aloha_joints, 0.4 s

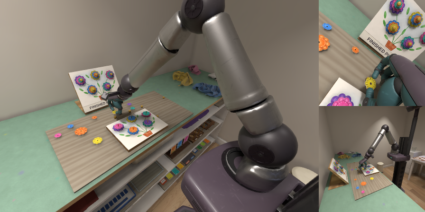R joints -18 44 6 95 -61 8 63, 607 223 82, 1 0 -100, 96 28 1, 12, tips 18 28 107, 17 65 108, 6 44 63, -10 42 56, -22 42 51. Torso joints 743. Base. Camera -3 366 542, 69 -47 -56, -51 -86 9
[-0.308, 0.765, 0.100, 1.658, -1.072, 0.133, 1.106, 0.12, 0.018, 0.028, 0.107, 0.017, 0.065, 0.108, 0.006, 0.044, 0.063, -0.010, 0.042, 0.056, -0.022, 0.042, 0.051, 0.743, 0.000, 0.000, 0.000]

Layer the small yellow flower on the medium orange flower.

[-0.830, 0.661, -0.526, 2.011, -0.922, -0.159, 1.271, 0.00, 0.017, 0.032, 0.105, 0.019, 0.059, 0.105, 0.006, 0.044, 0.063, -0.010, 0.043, 0.056, -0.021, 0.041, 0.052, 0.743, 0.000, 0.000, 0.000]
